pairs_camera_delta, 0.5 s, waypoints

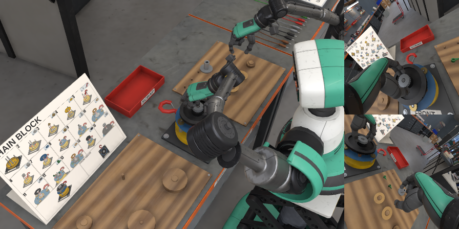R 259 -245 1441, -1 63 78, -100 -6 3, 23, tips 15 20 124, 16 73 126, 6 43 75, -10 40 66, -21 39 60. L 88 -32 1331, 0 63 77, 97 20 -16, 42, tips 14 -14 125, 24 -71 126, 6 -72 126, -10 -43 56, -22 -41 52. Base. Camera 2048, 0 -63 -77

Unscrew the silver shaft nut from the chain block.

R: position x=-1 y=+0 z=+0 rotation rx=+0.0 ry=+0.0 rz=+0.0 grip=-1 thumb thumb_x=+0 thumb_y=+0 thumb_z=+1 index index_x=+0 index_y=+0 index_z=+0 middle middle_x=+0 middle_y=+0 middle_z=+0 ring ring_x=+0 ring_y=+0 ring_z=+1 little little_x=+0 little_y=+0 little_z=+0 | L: position x=+2 y=+2 z=+0 rotation rx=-0.4 ry=+39.5 rz=+47.6 grip=+2 thumb thumb_x=+1 thumb_y=-3 thumb_z=-1 index index_x=+0 index_y=-5 index_z=+0 middle middle_x=+1 middle_y=-4 middle_z=-1 ring ring_x=+0 ring_y=+1 ring_z=+7 little little_x=+1 little_y=+2 little_z=+7 | base forward=+0 left=+0 turn_left=+0.0
